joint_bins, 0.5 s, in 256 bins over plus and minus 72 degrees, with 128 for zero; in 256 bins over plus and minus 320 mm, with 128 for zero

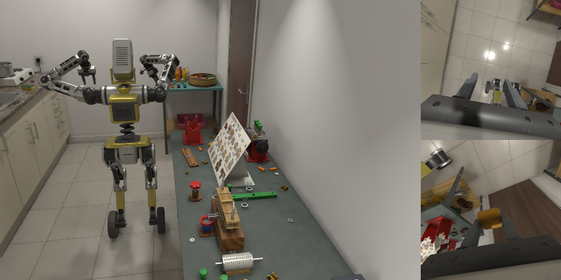R joints 131 23 -121 85 -67 107 147, 455 -216 275, -8 -47 -88, 99 -17 0, 44. L joints 128 71 -75 128 -62 112 -117, 295 270 332, 29 0 -96, 0 -100 0, 57. Torso joints 353. Base. Camera -1947 -250 911, 89 -14 -43, -15 -99 2

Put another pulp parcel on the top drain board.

128 128 128 128 128 128 128 98 128 128 128 128 128 128 128 131 128 91 128 128
